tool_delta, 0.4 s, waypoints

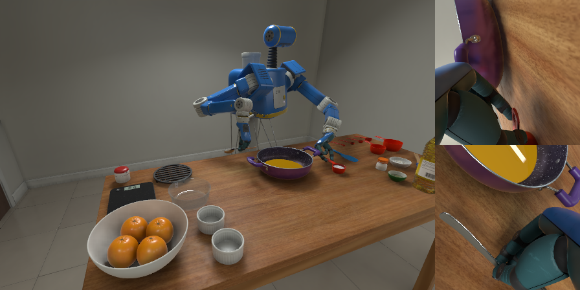R 114 446 1089, -27 90 34, 25 40 -88, 0, tips 15 42 123, 20 53 125, 5 53 125. L 536 479 1001, 14 62 -77, 98 3 21, 8, tips 15 -29 124, 16 -61 125, 6 -43 73. Base. Camera 515, -1 37 93, 100 2 0

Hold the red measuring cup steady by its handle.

R505499478500505499500t503527486i499482491m500491495 L500500500500500500492t501495499i501504499m500500495 B500500500
